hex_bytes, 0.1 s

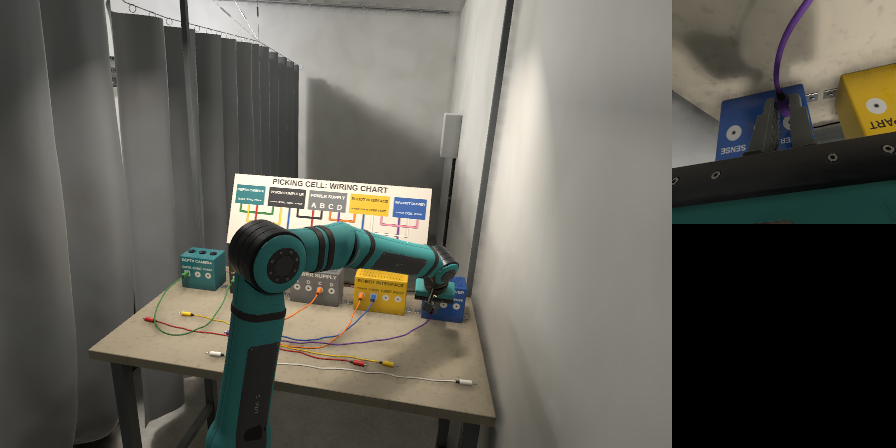R 319 653 1195, 10 87 48, -98 0 20, 12. Base. Camera 721, 1 31 95, 100 -3 0

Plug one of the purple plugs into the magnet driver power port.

800800800800800800FFF800800800
